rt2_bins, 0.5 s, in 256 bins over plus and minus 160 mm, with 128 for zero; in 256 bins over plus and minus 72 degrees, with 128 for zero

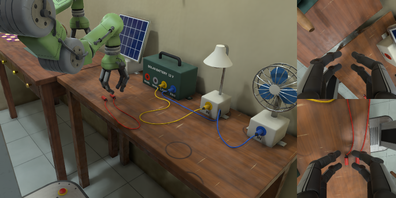R 381 -26 56, 0 -3 -100, -99 14 0, 26, tips 19 -21 147, 18 21 146, -18 21 146, -18 -20 147. L 447 355 135, 6 2 -100, 78 -63 3, 24, tips 18 20 147, 18 -20 147, -18 -20 147, -18 20 146. Base. Camera -147 -829 522, 59 66 -47, 76 -66 2

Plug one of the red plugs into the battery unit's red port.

0 128 129 127 128 128 128 202 128 128 128 128 128 128 128 128 128 128 128 128 128 128 128 128 128 128 206 128 128 128 128 128 128 128 128 128 128 128 128 128 128 128
